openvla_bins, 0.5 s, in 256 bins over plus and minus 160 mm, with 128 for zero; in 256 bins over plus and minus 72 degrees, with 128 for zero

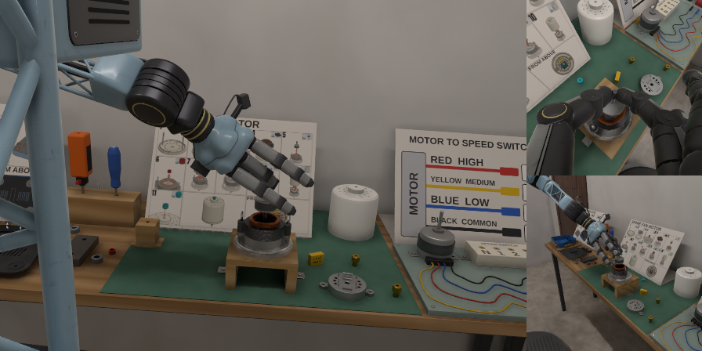R 2 9 892, 61 50 61, 59 24 -78, 2, tips 0 -14 175, 30 95 176, 0 11 178, -30 95 176. Base. Camera 1285, 6 -95 -32

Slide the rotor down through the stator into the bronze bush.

128 138 131 128 128 128 0 128 128 128 128 128 128 128 128 128 128 128 128 128 128 128
